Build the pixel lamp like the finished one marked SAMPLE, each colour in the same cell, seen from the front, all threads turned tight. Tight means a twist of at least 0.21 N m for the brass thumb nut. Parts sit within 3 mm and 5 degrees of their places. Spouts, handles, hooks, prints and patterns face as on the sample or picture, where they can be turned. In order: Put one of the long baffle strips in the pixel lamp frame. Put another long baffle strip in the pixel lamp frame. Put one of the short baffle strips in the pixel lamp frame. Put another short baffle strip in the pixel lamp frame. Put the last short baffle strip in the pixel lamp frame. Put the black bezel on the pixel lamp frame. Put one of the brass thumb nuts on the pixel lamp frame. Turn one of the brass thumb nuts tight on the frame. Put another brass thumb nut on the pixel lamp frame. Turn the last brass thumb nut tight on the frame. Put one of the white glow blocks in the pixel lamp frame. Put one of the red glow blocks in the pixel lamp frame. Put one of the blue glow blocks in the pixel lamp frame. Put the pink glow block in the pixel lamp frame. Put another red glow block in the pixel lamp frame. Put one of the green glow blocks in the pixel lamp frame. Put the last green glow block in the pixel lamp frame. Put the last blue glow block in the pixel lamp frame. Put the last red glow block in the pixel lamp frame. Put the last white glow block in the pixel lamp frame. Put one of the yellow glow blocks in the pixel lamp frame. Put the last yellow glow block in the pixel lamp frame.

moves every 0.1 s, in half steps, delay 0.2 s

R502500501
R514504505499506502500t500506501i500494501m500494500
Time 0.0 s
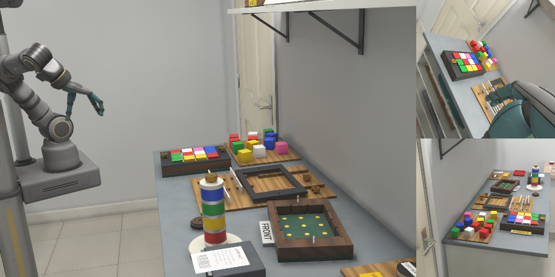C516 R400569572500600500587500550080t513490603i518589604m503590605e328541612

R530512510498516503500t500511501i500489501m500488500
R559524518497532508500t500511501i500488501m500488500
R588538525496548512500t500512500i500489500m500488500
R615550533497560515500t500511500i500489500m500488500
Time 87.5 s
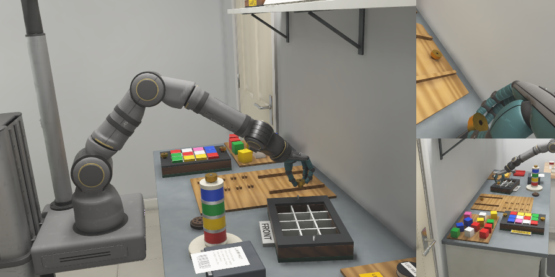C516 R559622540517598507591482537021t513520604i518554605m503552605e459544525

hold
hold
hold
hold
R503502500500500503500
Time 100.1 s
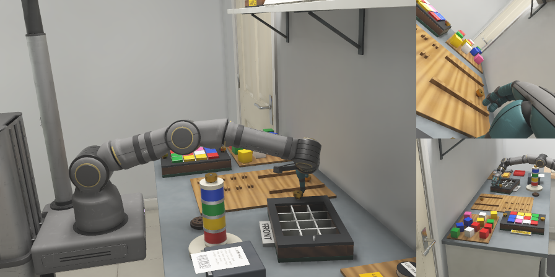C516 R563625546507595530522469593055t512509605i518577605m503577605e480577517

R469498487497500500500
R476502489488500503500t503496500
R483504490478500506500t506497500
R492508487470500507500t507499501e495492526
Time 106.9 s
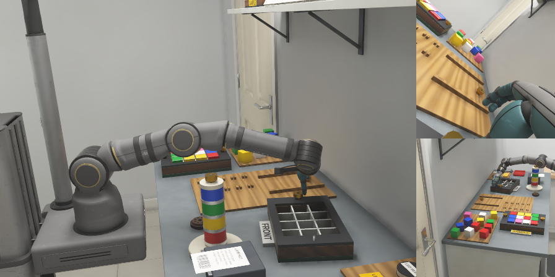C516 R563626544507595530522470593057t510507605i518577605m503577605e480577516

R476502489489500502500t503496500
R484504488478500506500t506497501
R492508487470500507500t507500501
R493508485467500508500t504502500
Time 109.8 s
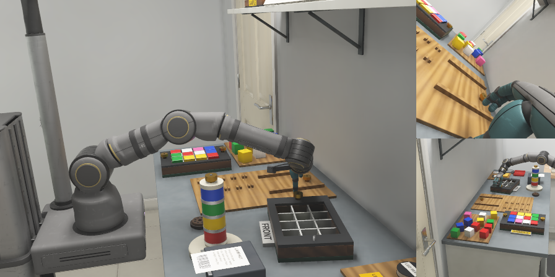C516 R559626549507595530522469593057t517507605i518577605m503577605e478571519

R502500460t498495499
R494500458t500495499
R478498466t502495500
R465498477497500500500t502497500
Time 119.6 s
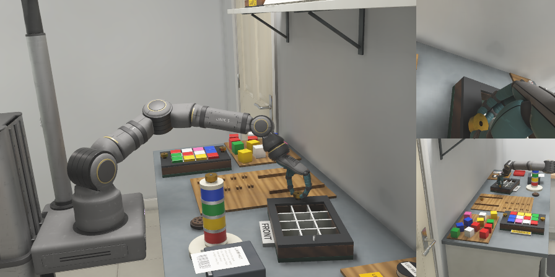C516 R557629537500600500575500434019t509523604i518555605m503554605e458574566

R501500496500548500500
R500498497500548500500t511525491
R500498497500550500500
R498498496501550498500t515525490
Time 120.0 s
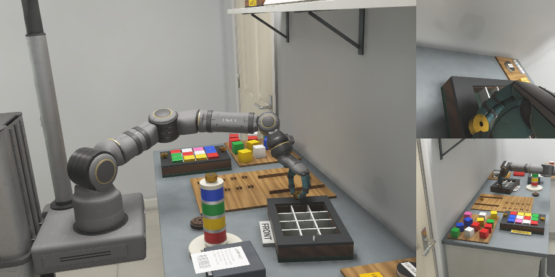C516 R557629537500600500553500415018t506523604i518553605m503554605e463580564

R498498496500540500500
R498498496502524501500t518525490
R500498497502510501500
Rt519526490
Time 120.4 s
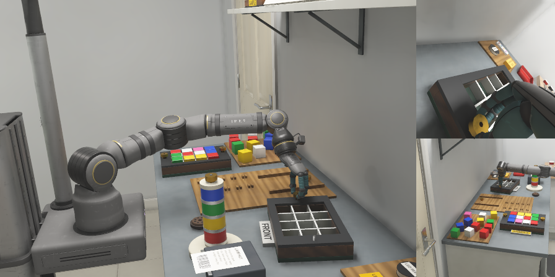C516 R557629536500600499527499404017t503524603i518553605m503554605e469584558

hold
Rt520526490
Rt511514497i499493498m500495498
Rt499500500i500499500m500499500
R498496499t500499500i500501500m500501500
R498496499t501499500i500502500m500502500
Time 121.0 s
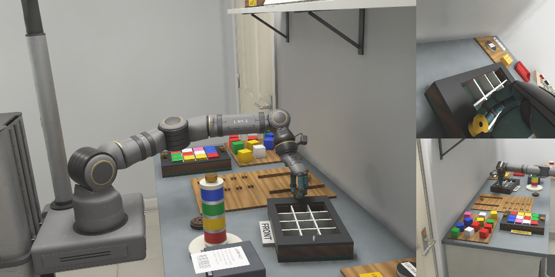C516 R557629536500600500523500403018t503523603i518553605m503554605e470584557

R498494499t502498500i500503500m500502500
Rt501498500i500503500m500503500
R500488500t505492501i499509500m500508500
R502476501t507488501i499514500m500513500
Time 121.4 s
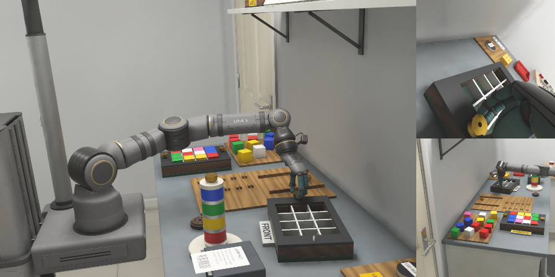C516 R557628536500600500523500403023t503520603i519556605m503557606e470584556

R507462518498486499500t507487501i499514500m500513499
R515456543494464498500t505492500
R523462577491440496500t504496500i500504500e471492536
R531478600488424493500
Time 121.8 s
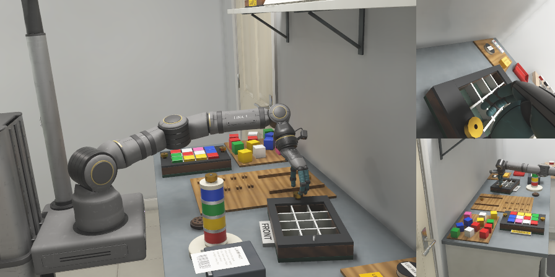C516 R558624538500600500527500404048t509509604i518570605m503570605e470583556

R532492611487416491500
R535498615488410489500
R535500615491410488500
R536500613492410487500
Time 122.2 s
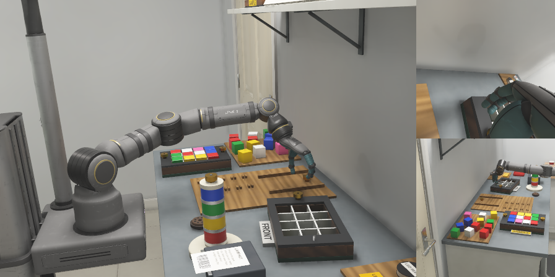C516 R563620555506600493567491426053t512506604i518572605m503572605e464582562

R536500613493410485500
R536502613497410483500
R533514604499416484500
R529538589502428487500
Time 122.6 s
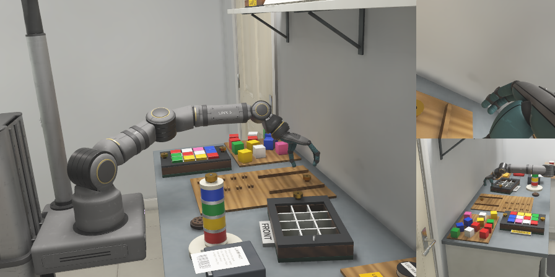C516 R570620576517598494595482473053t512506604i518572605m503572605e459579567

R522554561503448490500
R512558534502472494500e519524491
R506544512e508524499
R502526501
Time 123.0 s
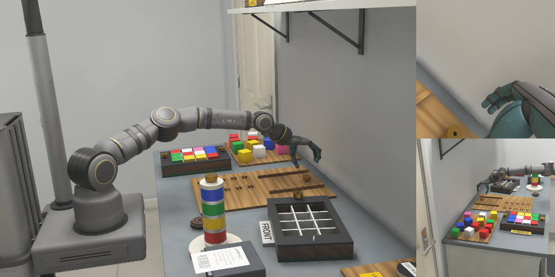C516 R575627591525597503596475513053t512506604i518572605m503572605e462578563

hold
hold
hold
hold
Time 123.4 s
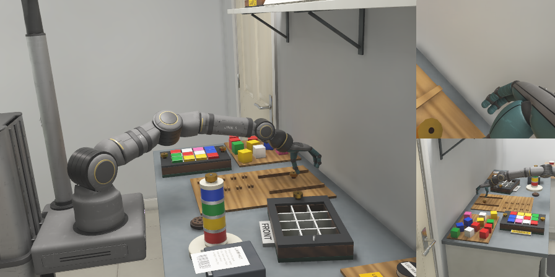C516 R575631592526597503595474515053t512506604i518572605m503572605e464581563

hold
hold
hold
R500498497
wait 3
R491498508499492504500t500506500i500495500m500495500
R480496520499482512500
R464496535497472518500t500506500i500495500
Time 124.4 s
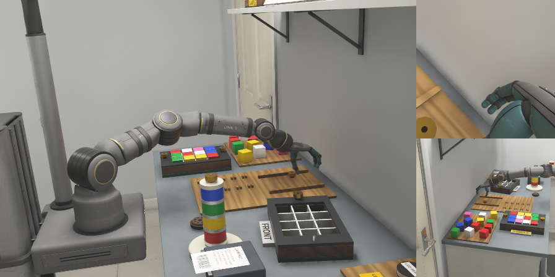C516 R575631592525597504596474515053t512506604i518572605m503572605e463581563

R454496546496466522500i500498500m500499500
R455496544495466521500t501514498i500491499m500496499
R464496535494472518500t500503500i500498500m500499500
R479498519t501514498i500490499m500494500
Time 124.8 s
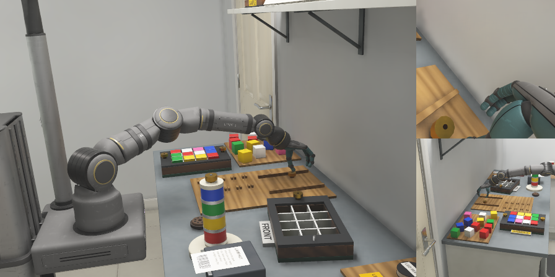C516 R569631597516599505594483528042t513512604i518567605m503567605e464578562

Rt500494501i500503501m500500501
hold
R501498498
Ri500502500
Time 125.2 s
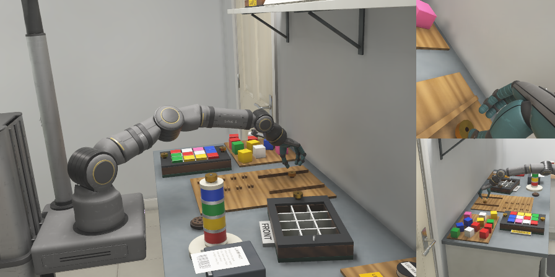C516 R564631602508600503591491540027t513522603i518560605m503563605e465577561

hold
R500500497
R501508498
R500518500
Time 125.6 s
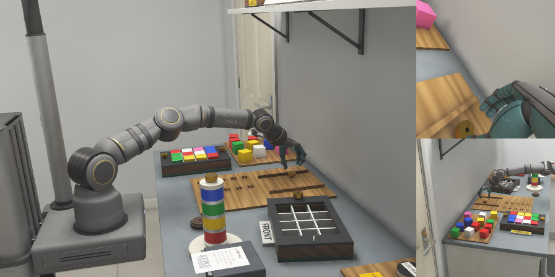C516 R565631602508600504591491540039t513514605i518565606m503565605e465577561

R501528498
R501532498
R501530498
R501522498
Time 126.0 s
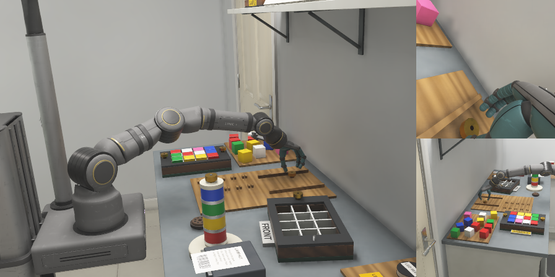C516 R565634602508600504591491540039t513514605i518565606m503565605e465579561

R500512497
hold
hold
hold
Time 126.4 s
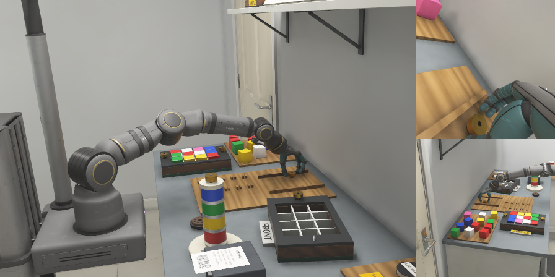C516 R565638602508600504591491540039t513514605i518565606m503565605e466580561

Rt500503500i500497500m500497500
Rt500506500i500494500m500495500
Rm500495500
Rt500505500i500494500m500495500
Rt500504500i500494500m500495500
Rt500504500i500494500m500495500
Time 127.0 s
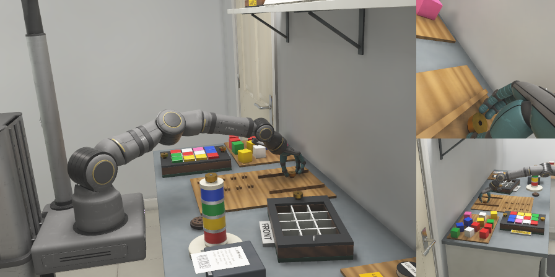C516 R565638602508600504591491540030t513518605i518560606m503561605e465580561

Rt500504500i500494500m500495500
Rt500499500i500499500m500495500
Ri500500499m500495500
Rm500494500
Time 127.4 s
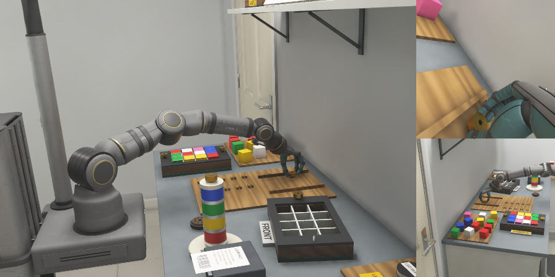C516 R565638602508600504591491540022t513520605i518556606m503555605e465580561

Rt500506499i500495499m500499499
Rt500512498i500491499m501499499
Rt500514497i500491498
Rt501512497m500498499
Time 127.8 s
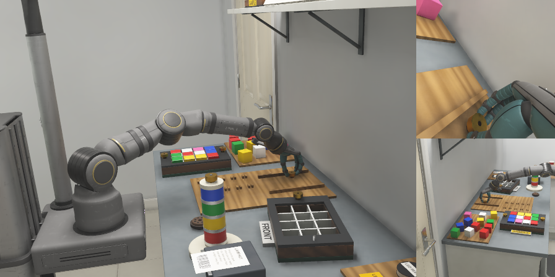C516 R565638602508600504591491540022t513519605i518555605m503551606e465580561

hold
Rm500497499
hold
hold
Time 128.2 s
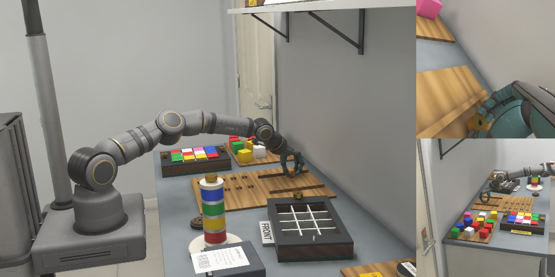C516 R565638602508600504591491540020t512521604i518554606m503553605e465580561

R500486500
R500470500
R501440496
R499418484
R496414448e482436491
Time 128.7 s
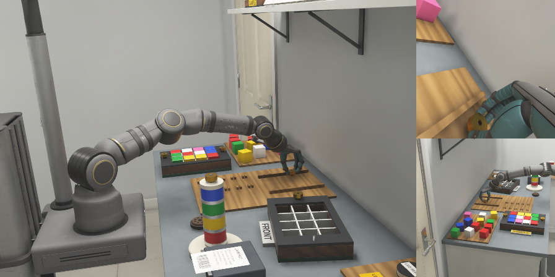C516 R565636603508600504591491540020t512521604i519554606m503552605e465580561

R493426405t503513497i499490497m500496498e475418484
R490456368t503515497i499489497e474412471
R488480352t503515496
R488496344
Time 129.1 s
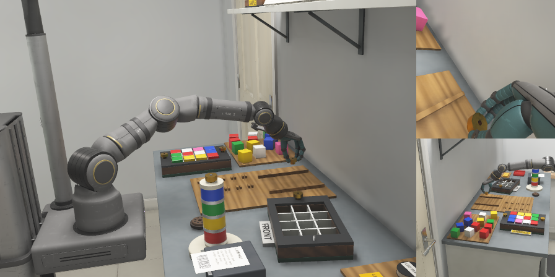C516 R564622592508600504591491540020t513521604i518554606m503552605e463570559

R488498344
R488498344499502502500i499488496
R488498344e504462438
R488500344e507472440
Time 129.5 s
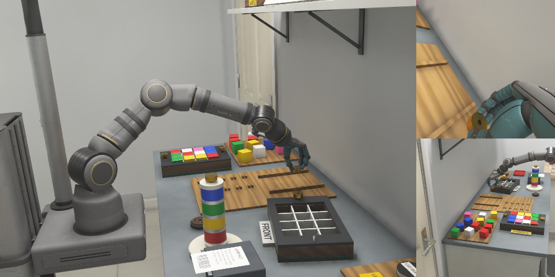C516 R562621565509600504591491540019t513521605i518554606m503552605e460556550

R488500344e511480441
R489500343t501513497i499490497m500498499e512486440
R489498343t501511498i499491497e515494439
R488500344e518500439
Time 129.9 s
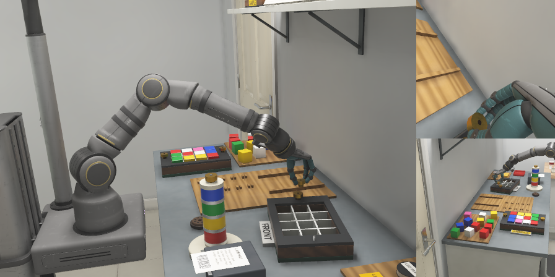C516 R560621538508600504592491539019t513521605i518554606m503552605e461550539

R488498344500502500500e521508438
R488500344m500499500e524514438
R490500346
R490500356
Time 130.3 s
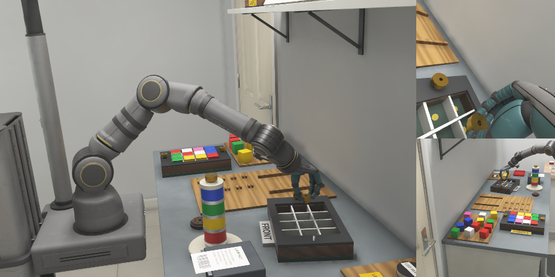C516 R558621513508600504592491539020t513520605i518554606m503552605e464549528

R490502368499502502500t502513497i499490497m500498499
R492510400t502514496
R494516431t502516496i499489496m501497499
R498514466t502514496
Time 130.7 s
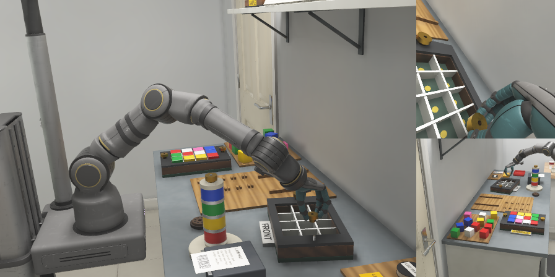C516 R556621485508600503592492538020t513521605i518554606m503552605e468553516

Rt502511497i499491497m500499499
hold
Rm500499500
hold
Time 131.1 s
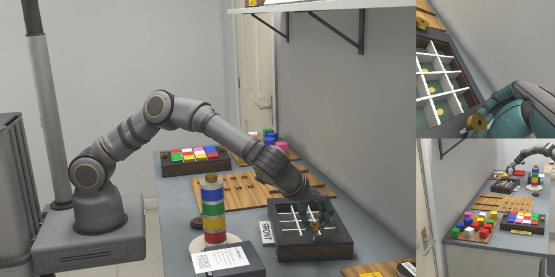C516 R555623478507600503592492538020t513521605i518554605m503552605e470556511

hold
hold
hold
R500500503
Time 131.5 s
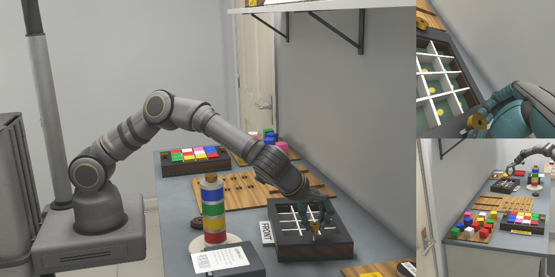C516 R555623478507600503592492538020t514521605i518554605m503552605e470556511

hold
Rt500511497
R500498500
hold
hold
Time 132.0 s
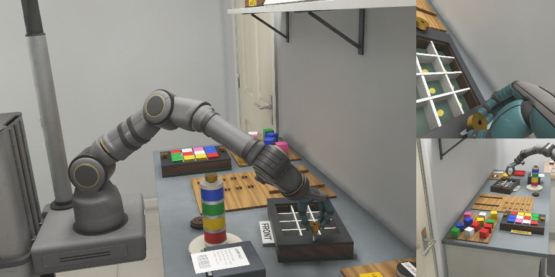C516 R555623479507600503592492538020t513521604i518554605m503552605e470556511

R498502499
R498504499
R497506498499502502500
hold
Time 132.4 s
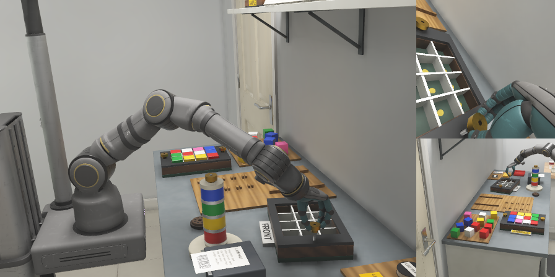C516 R555623479507600503592492538020t513521604i518554605m503552605e470556511

R498506499
R500508500t502511498m500498499
R500510500
R500510500
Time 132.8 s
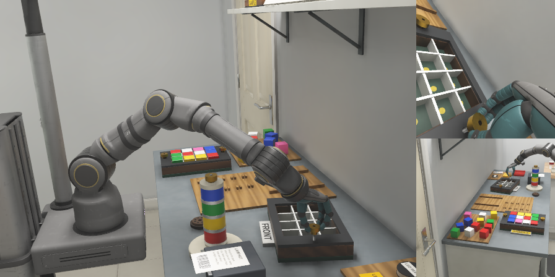C516 R555624478507600502593493537020t513521604i518554605m503552605e470556511

R500510500
R500510500
hold
hold
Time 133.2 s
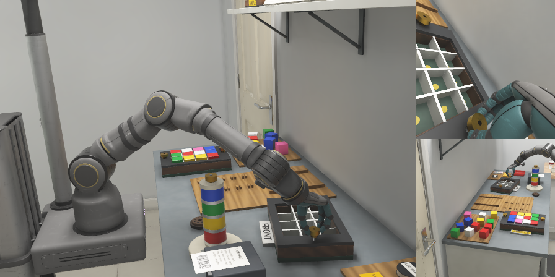C516 R555626478507600502593493537020t513521605i518554605m503552605e470557511

hold
R498502499
R500504500500502500500
R500504500500516500500
R500502500500532500500
